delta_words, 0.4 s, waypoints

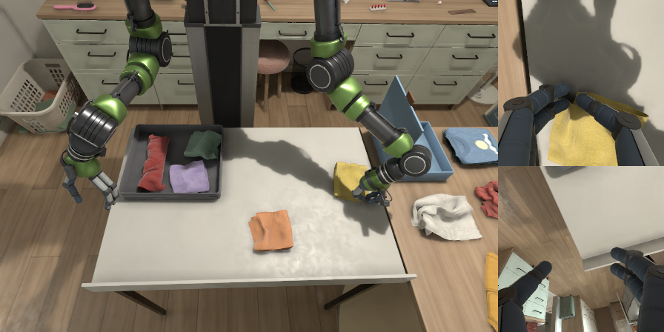R -399 706 348, 2 91 -42, 98 -9 -16, 77, tips 0 -48 145, 12 46 146, -12 46 146. L 415 846 439, 4 100 1, -100 4 -3, 8, tips 0 2 142, 12 -23 147, -12 -23 147. Base. Camera 868, 3 83 55, 100 -3 0

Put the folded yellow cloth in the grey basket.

R right 0 open 1t500500500i500500500m500500500 L left 6 up 24 away 6 tipnear 1 tipleft 2 open 1t500500500i500500500m500500500 B500500500
